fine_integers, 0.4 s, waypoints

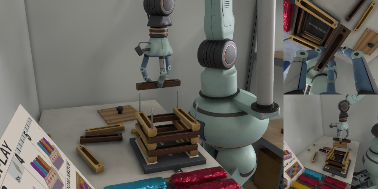R 259 107 225, 0 -1 -100, -1 -100 1, 33, tips 0 -26 146, 21 13 147, -21 13 146. Base. Camera 537 885 444, -26 -92 -31, -96 27 0
25948,10721,22520,31318,-134,-55,3340,0,-2567,14616,2060,1272,14666,-2067,1261,14576,0,0,0

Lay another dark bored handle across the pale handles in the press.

26104,12115,21846,31055,-89,345,1865,0,-754,13786,1495,40,14233,-1518,43,14119,-38,1,1
